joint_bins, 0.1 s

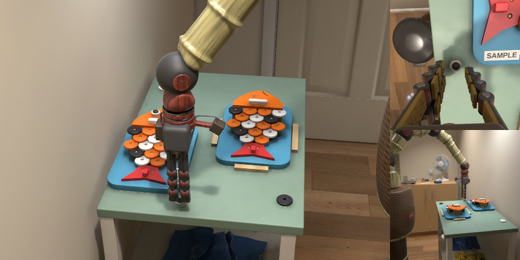R joints -52 36 33 70 -1 41 23, 448 524 830, 0 0 -100, 50 -87 1, 32. Torso joints 244. Base. Camera -244 1333 1669, 52 -65 -55, -79 -62 -2

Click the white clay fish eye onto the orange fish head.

128 128 128 128 128 128 128 62 128 128 128 128
